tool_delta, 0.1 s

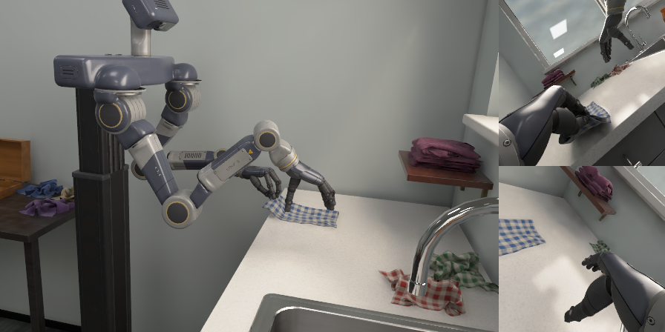R 179 403 1134, 8 100 2, 98 -8 18, 96, tips 15 -10 123, 21 104 125, 4 104 126, -12 104 121, -28 103 103. L 101 471 1408, 53 76 -39, -65 65 38, 0, tips 15 -43 124, 23 -53 126, 3 -55 124, -12 -47 119, -28 -49 110. Base. Camera 1442, 1 25 97, 100 -5 0

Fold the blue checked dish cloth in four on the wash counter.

R500500500t500500500i500499501m499500500r500500500l500500500 L497481495489502497500t506463478i495526487m502508495r500500500l501499500 B500500500
